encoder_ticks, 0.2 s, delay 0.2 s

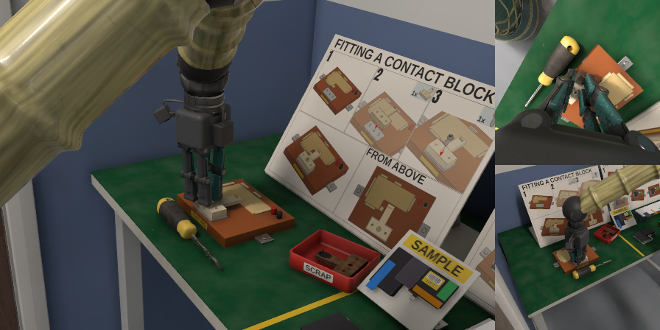R joints 139 25 37 103 -48 -61 -48, 729 -126 56, 0 0 -100, 100 7 0, 17. Torso joints 407. Base. Camera 48 -749 529, 72 56 -42, 63 -78 4
3625,2329,2474,3222,1500,1349,1503,17,407,0,0,2048

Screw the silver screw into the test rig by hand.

3567,2407,2577,3242,1402,1276,962,17,407,0,0,2048
